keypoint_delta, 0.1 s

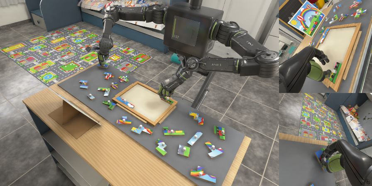R -240 690 1114, -1 100 1, -36 -1 93, 6, tips 15 35 124, 24 56 125, 6 55 125, -10 40 64, -21 39 57. L 162 663 765, -3 100 0, 98 3 22, 23, tips 15 -28 124, 24 -66 125, 6 -66 125, -10 -40 66, -21 -40 59. Base. Camera 732, 2 65 76, 100 -3 0

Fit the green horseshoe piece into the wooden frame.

R500476499499501505501501497t500501499i500499500m500499500r500500501l501500500 L459498474502500504504501496t500500500i500500500m500500500r500500500l500500500 B500500500
